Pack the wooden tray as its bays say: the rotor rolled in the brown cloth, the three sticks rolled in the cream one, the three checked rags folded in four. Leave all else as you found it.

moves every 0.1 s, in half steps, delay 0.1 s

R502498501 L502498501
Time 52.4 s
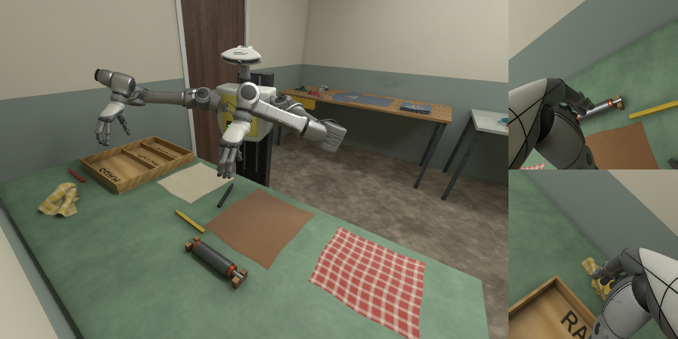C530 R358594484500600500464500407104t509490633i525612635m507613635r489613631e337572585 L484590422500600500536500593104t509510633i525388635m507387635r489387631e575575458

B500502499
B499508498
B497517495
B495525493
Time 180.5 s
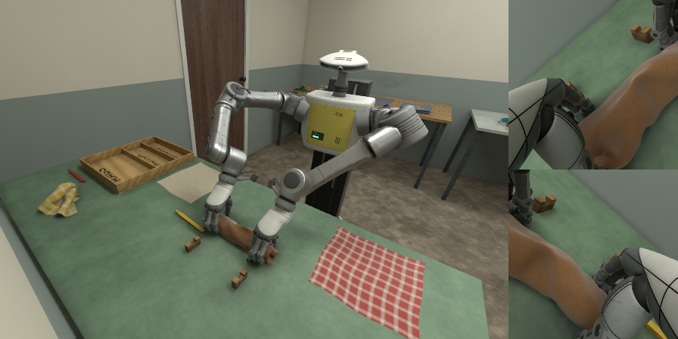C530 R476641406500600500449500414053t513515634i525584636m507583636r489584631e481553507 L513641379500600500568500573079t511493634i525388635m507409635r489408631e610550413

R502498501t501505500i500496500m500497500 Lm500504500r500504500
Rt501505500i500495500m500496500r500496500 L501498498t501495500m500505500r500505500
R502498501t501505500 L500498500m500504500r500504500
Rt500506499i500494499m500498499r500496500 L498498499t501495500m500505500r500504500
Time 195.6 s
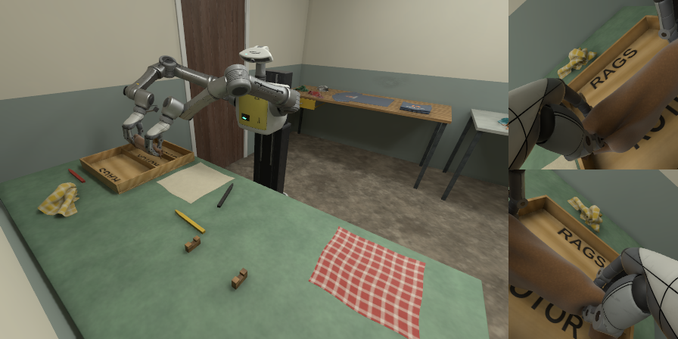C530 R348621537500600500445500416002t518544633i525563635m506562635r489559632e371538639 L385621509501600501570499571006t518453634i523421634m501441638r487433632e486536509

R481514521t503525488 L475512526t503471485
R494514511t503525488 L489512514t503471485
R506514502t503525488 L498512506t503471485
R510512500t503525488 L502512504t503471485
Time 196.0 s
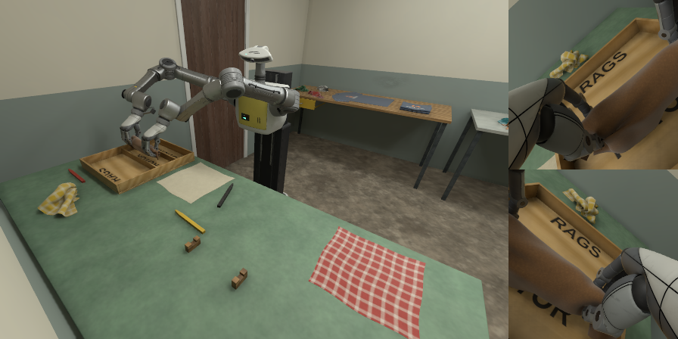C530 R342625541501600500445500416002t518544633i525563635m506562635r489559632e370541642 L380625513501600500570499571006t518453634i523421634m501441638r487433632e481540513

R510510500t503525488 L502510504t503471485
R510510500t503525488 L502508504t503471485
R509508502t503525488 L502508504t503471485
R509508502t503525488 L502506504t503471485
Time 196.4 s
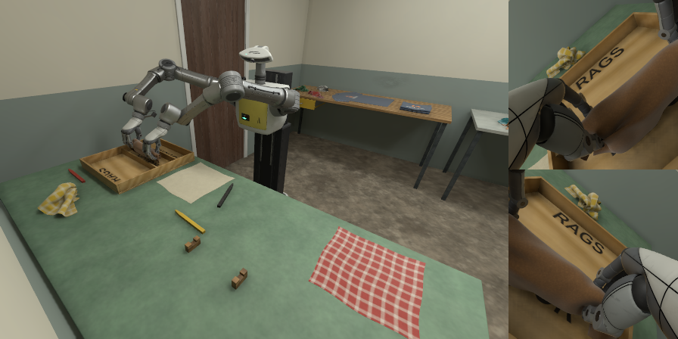C530 R343630541500600500445500416002t518544633i525563635m506562635r489559632e369543641 L380630513501600500570499571006t518453634i523421634m501441638r487433632e480543513

R510506503t503525488 L502506507t503471485
R512506504t503525488 L504504508t503471485
R514504505t503525488 L505502509t503471485
R514502505t503525488 L505502509t503471485
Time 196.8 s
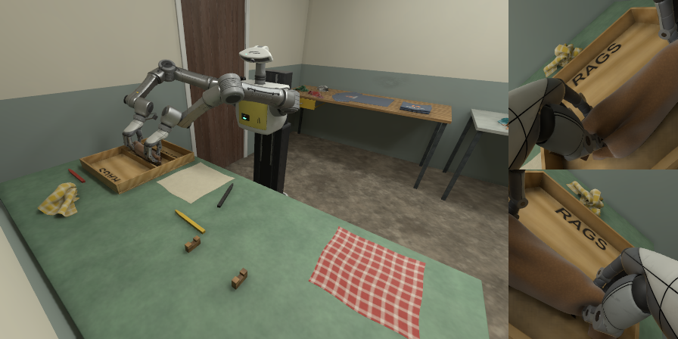C530 R343633542500600500445500416002t518544633i525563635m506562635r489559632e369544641 L380633514501600500570499571006t518453634i523421634m501441638r487433632e479545512

R512498504t503525488 L504498508t503471485
Rt503525488 Lt503471485
Rt503525488 Lt503471485
Rt503525488 Lt503471485
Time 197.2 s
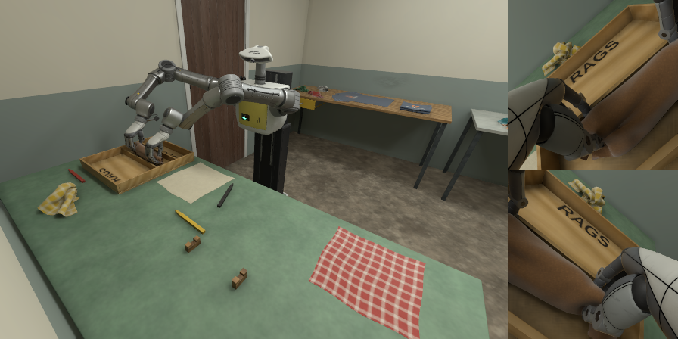C530 R344635543500600500445500416002t518544633i525563635m506562635r489559632e369544641 L381635515500600500570499571006t518453634i523421634m501441638r487433632e479546512

Rt503525488 Lt503471485
Rt503525488 Lt503471485
Rt503525488 Lt503471485
R510494500t503525488 L502492504t503471485e491500511
R512498501t503525488e500500490 L504496505t503471485
R510500503t503525488 L504498508t503471485
R510500503t503525488 L504498508t503471485
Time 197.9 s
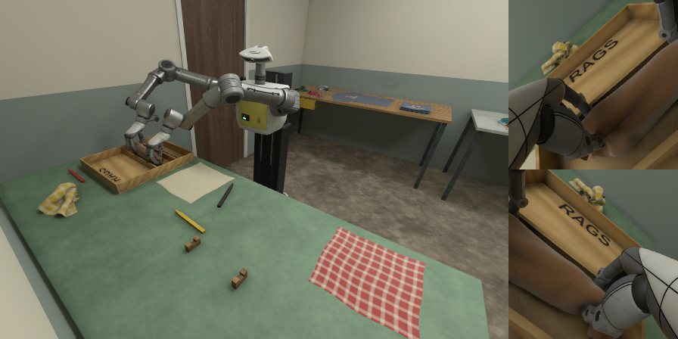C530 R344636544500600500445500416002t518544633i525563635m506562635r489559632e369544641 L381636516500600501570499571006t518453634i523421634m501441638r487433632e479545513

R510500503t503525488 L502498507t503471485
R510500503t503525488 L502498504t503471485
R510498500t503525488 L502498504t503471485
R510500500t503525488 L502498504t503471485
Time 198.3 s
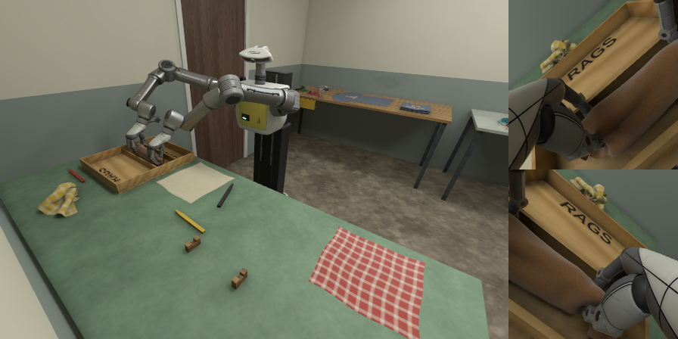C530 R345638544500600500445500416002t518544633i525563635m506562635r489559632e369544641 L382638516500600500570499571006t518453634i523421634m501441638r487433632e479546513

R510500500t503525488 L502498504t503471485
R509502502t503525488 L502498504t503471486
R509504502t503525488 Lt503471486
R507504500t503525488 L499500504t503471486
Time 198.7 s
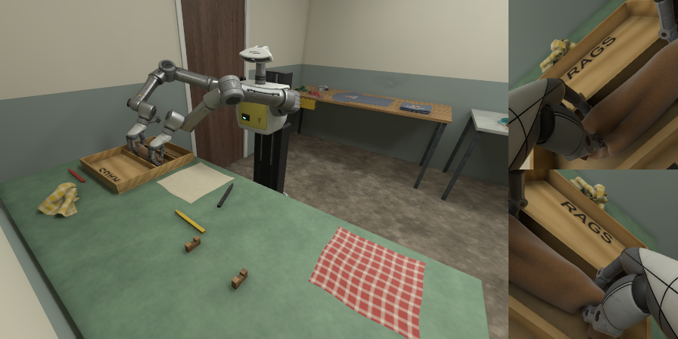C530 R345638545500600500445500416002t518544633i525562634m506562635r489559632e369544641 L382638517500600500570500571005t518453634i523421634m501441638r487433632e479547512

Rt503525488 L499502504t503471485i501506499
R508504499t503526488 Lt503471486
Rt503526488 Lt503471486
Rt503526488 Lt503471486
Rt503526488 Lt503471486
Rt502524489i498485495 Lt503472486i500505499
Rt502521491i498487496m500494497 Lt502477490i501502500m505515493
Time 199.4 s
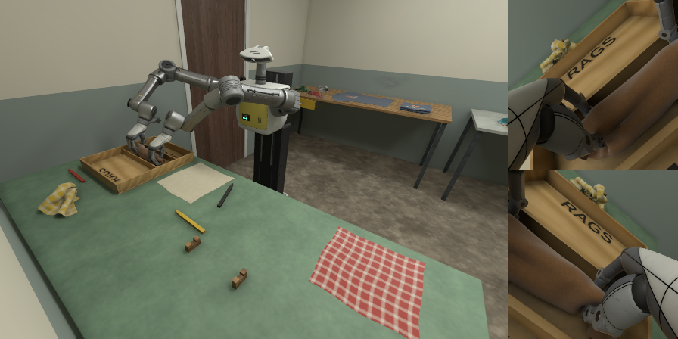C530 R345638545500600499445499416002t518544633i525562634m506562635r489559632e369545641 L382639517500600500570500571005t518453634i523421634m501441638r487433632e479548513

Rt502519492i498488496m500494498 Lt502479491i501501500m505513494
Rt501515494i498490497m500495498 Lt501484493i501504500m503512494r501503500
Rt500505498i500496499m501499499r500503500 Lt500496498i501510501m500503498
Rt499495501i501503501m501503501r500507500 L499500504t498509500i501513501m500496497r501500500
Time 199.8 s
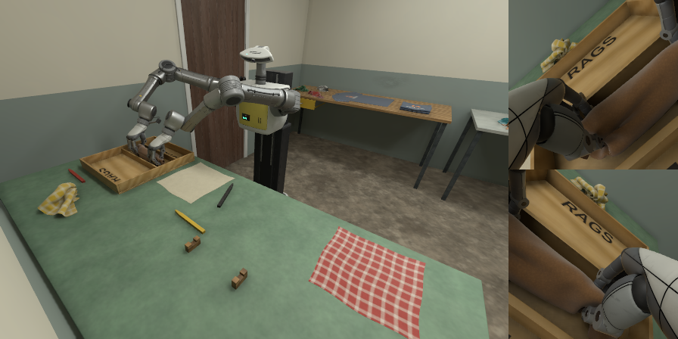C530 R345639545500600499445500416003t517543633i524562635m506562635r489559632e369545641 L382639516500600500570500571007t518453634i524421635m506440638r488434632e478548513

Rt499494501i501504501m500504501 Lt498510500i500513500m500495497
Rt499495501m500504501 L502498504t499507500i500512499m501493498
Ri501504501m500503501 Lt499504500i499511498
Rt500499500m500502501 Lt500501499i499510497m500499500
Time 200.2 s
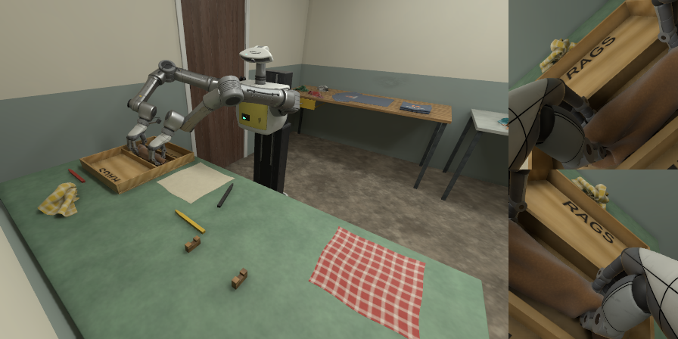C530 R346639545500600500446500416013t516536635i525564635m506565635r489566632e369545641 L382639517500600500570500572017t516466635i525430637m506436635r489434632e478548513

Rt500501499i501503500m500502500 Lt500500499m500499500r499499500
Rt500499500i500506500m500504500r500503499 Lt500500499i499506498r499498500
Rm500504500 Lt500499499
Rr500502500 Lt500498499
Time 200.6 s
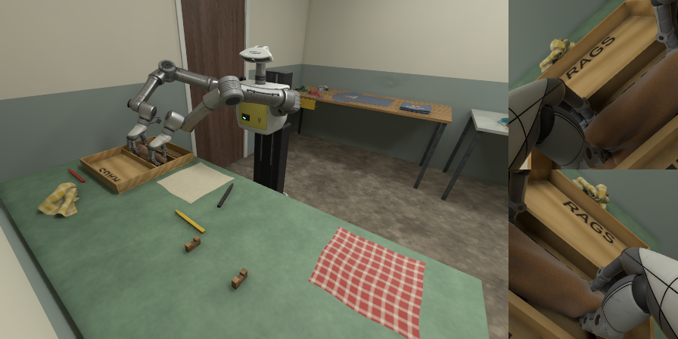C530 R346639545500600500446500416015t516535634i525566635m506567635r489566632e369545641 L382639517500600500570500572020t515469634i525433636m507433635r488433632e478548513

Rt500499499i500503500m500503500r500501500 Lt500499499i500503498m500497500r500497500
Rt500497499i500504500m500504500r500502500 Lt500499500i500502498
Rt500498500r500501500 Li500501498
Rt499496500i500505500m500505500r500504500 Lt500501500i500498499m500497500r500497500
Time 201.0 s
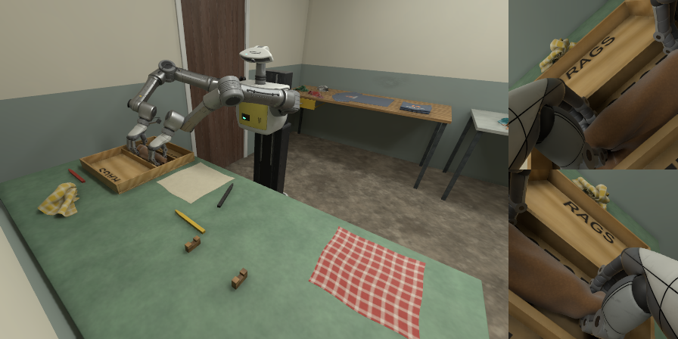C530 R346639545500600500446500416022t516533634i525571635m506571635r489569631e369545641 L382639517500600500570500572022t515470634i525433635m507431635r488430632e478548513

Ri501505500 Lt500501500i500498500
Rt499496500i501506501m500506501r500505500 Lt499504500i500495500m500496500r500496499
Rm500503501 Lt500503500i500496501m500498500r500498499
Rt499496500i500505500m500504500r500504500 Lt499506500i500493501m500496500r500496500
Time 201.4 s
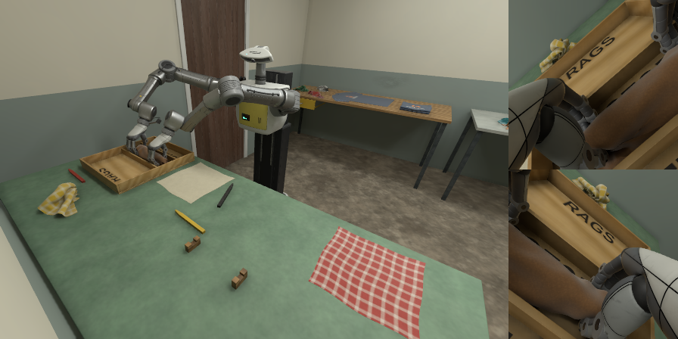C530 R346639545500600500446500416031t515529634i525576635m506575635r489574631e369545641 L382639517500600500570500571027t515472634i525430634m507427635r488426631e478548513

Rm500503500 Lt499504500
Lt500502500
Rt500497500i499502500m500503501r500502500 Lt500501500i500498500m500498500r501498500
Ri499499500m500504501r500502500 Lt500503500i500498500m500497500r501497500
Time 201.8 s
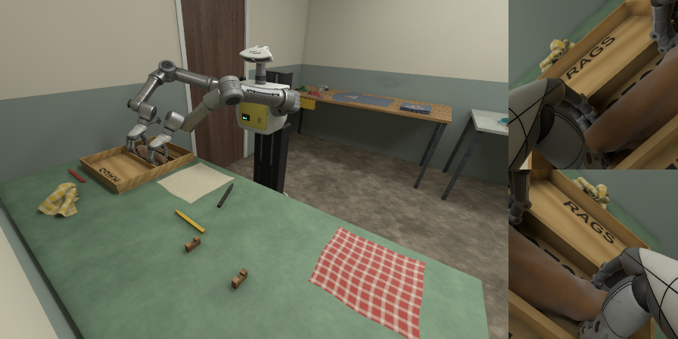C530 R346639545500600500446500416038t514525634i525581635m506578635r489577631e369545641 L382639517500600500570500571037t514476634i525423635m507424635r488423631e478548513

Ri500498500r500502500 Lr500498500
Lt499503501
Lm499497501
hold
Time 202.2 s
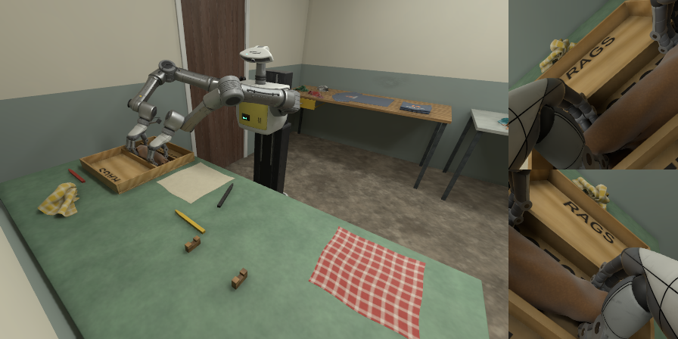C530 R346639545500600500446500416040t514523634i525579635m507579635r489580631e369545641 L382639517500600500570500571041t514478634i525421635m507422635r488420631e478548513

hold
R502494501t500499500m500504500 L503496500i500499500m500497501r500499500
R502490501t500498500i500501500r500501500 L503492500t500502500m500496501
R503486500 L503486500i500499500
R503484500m500503501r500501500 L504484498t500501500i500499500m500496500r500499500
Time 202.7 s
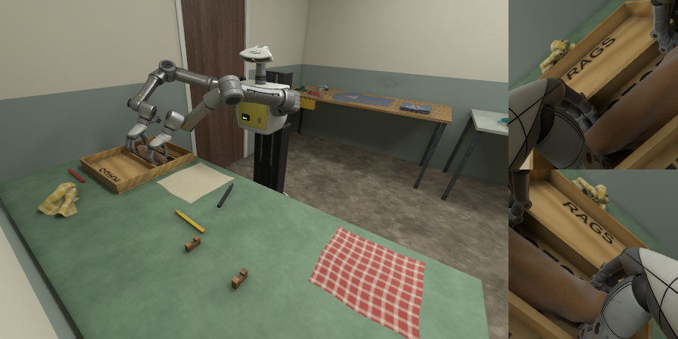C530 R346638545500600500446500416043t514522634i525580635m507581635r489580631e369544641 L382638517500600500570500571043t514479635i525420635m506420636r488420631e478547513

R502482501i500501500r500501500 L504482498
R502480501t500499500r500501500 L504482501i500499500r500499500
R502480501m500498499 L504480501
R503478502 L504478501m500501499
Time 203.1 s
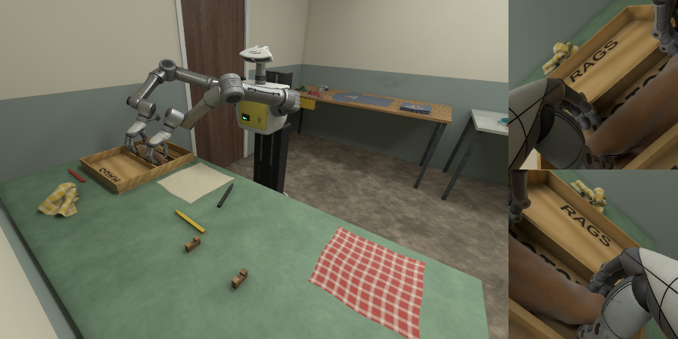C530 R345635545500600500446500416045t514521634i525581635m507584636r489581631e369544642 L382635517500600500570500571046t513480635i525419635m506417636r488419631e479545512

R503476502 L506476499m500502499
R502476501m500499500 L506476499
R502474501 L507474498m500501500e501486506
R500472503 L507472498
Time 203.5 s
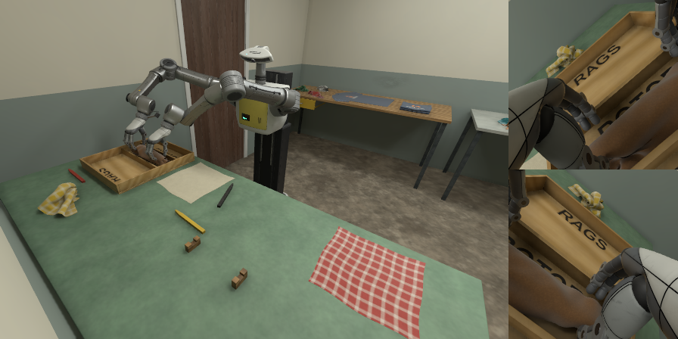C530 R345630545500600500446500416044t514520634i525581635m507581635r489582631e370542644 L383630517500600500570500571045t513480635i525419635m506418635r488418631e481542512

R500468503 L507468498
R500466503 L507468498
R500464503 L508466496
R500466503e503490502 L507466498
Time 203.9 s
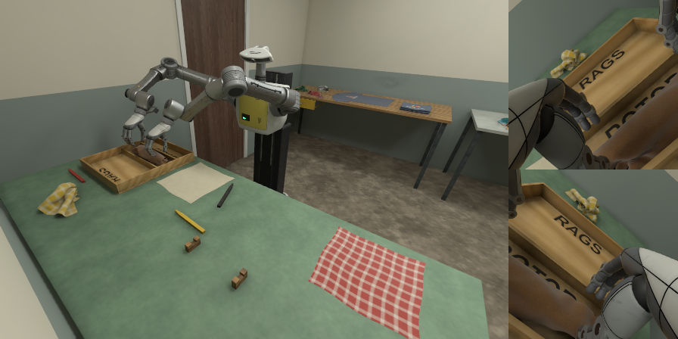C530 R344624546500600500446500416044t514520634i525581635m507581635r489582631e371541647 L384624516500600500570500571045t513480635i525419635m506419635r488418631e482538512

R502478501 L506476499
R502490501
hold
hold
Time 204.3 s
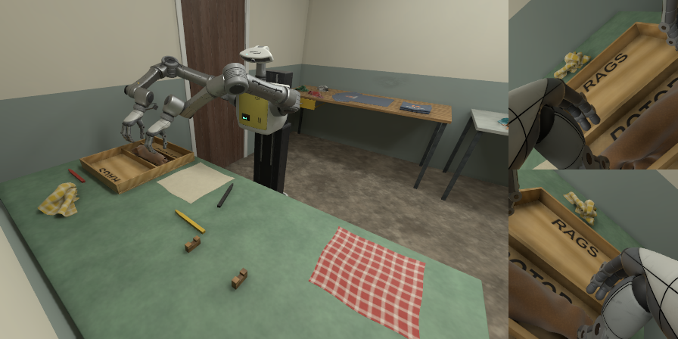C530 R344620546500600500446500416044t514520634i525581635m507581635r489582631e371539648 L384620516500600500570500571045t513480635i525419635m506419635r488418631e484535512

hold
hold
R506496499
hold
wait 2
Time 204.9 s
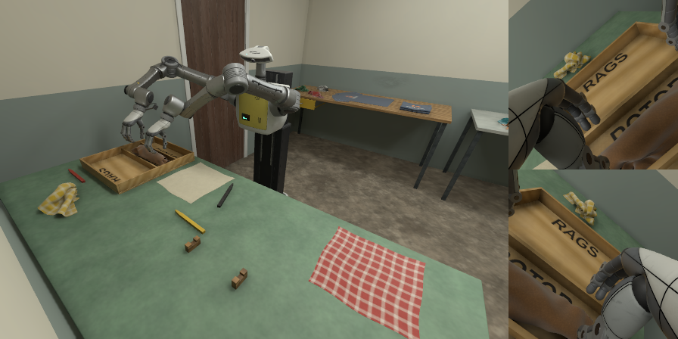C530 R344620546500600500446500416044t514520634i525581635m507581635r489582631e371539648 L384620516500600500570500571045t513480635i525419635m506419635r488418631e484535512

B503499500
B511494500
B523488501
B534483502
